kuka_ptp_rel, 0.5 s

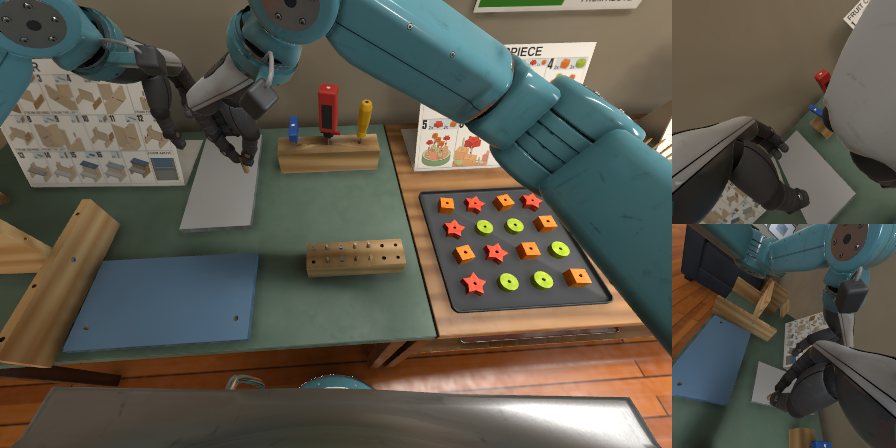R joints 87 1 -64 94 70 -81 17, 416 135 1111, 0 0 -100, 34 94 0, 0, tips 15 38 124, 16 56 125, 7 45 63. L joints 71 49 -42 120 55 -101 51, 496 240 1102, 0 0 -100, -100 1 0, 58, tips 15 -10 125, 21 -84 125, 4 -83 125. Torso joints 324. Base. Camera 134 1 1368, 56 1 -83, 2 -100 0

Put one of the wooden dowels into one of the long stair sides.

R: PTP_REL {A1 -0.04, A2 0.14, A3 0.05, A4 0.17, A5 0.02, A6 -0.01, A7 0.02}
L: PTP_REL {A1 0.09, A2 -0.13, A3 -0.07, A4 0.02, A5 -0.05, A6 -0.13, A7 0.08}
L: GRIP(58.0)
SET_base({forward -13.8, left 63.4, turn_left 17.55})
